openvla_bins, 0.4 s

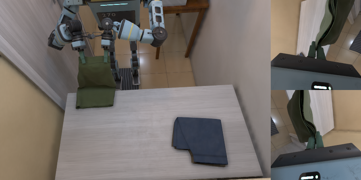R -315 -176 1101, 20 94 27, 0 28 -96, 5. L -180 -182 1095, -9 96 27, -1 -27 96, 7. Base. Camera 1153, -3 -46 -89

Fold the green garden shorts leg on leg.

128 128 128 128 128 128 0 128 128 128 128 128 128 18 128 128 128
